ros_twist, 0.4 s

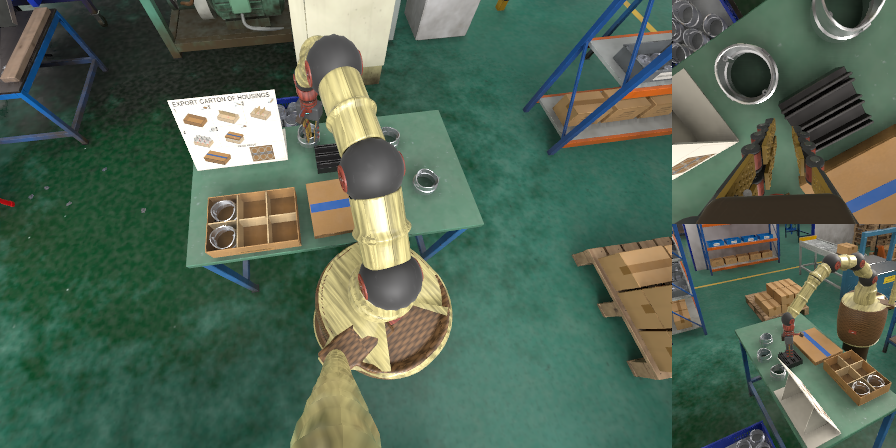R 699 -257 132, -2 2 -100, -85 -52 1, 22. Base. Camera 27 151 1021, 30 -24 -92, -62 -78 0

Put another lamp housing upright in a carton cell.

twist: {linear: {x: 0.108, y: -0.124, z: -0.049}, angular: {x: -0.01, y: -0.01, z: 0.02}}
gripper: {position: 0.022}
cmd_vel: {linear: {x: 0.000, y: 0.000}, angular: {z: 0.000}}
